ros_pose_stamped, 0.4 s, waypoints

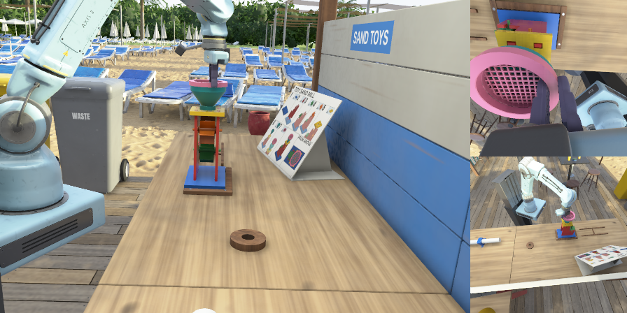R 534 -187 318, 0 0 -100, -72 -69 0, 11. Base. Camera -527 -778 439, 87 42 -27, 44 -89 4
pose: {position: {x: 0.5341, y: -0.1866, z: 0.3178}, orientation: {x: 0.920, y: -0.392, z: -0.001, w: 0.001}}
gripper: {position: 0.0110}
base: {forward: 0.0000, left: 0.0000, turn_left: 0.000}

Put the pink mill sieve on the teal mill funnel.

pose: {position: {x: 0.5341, y: -0.1866, z: 0.3178}, orientation: {x: 0.920, y: -0.392, z: -0.002, w: 0.001}}
gripper: {position: 0.0260}
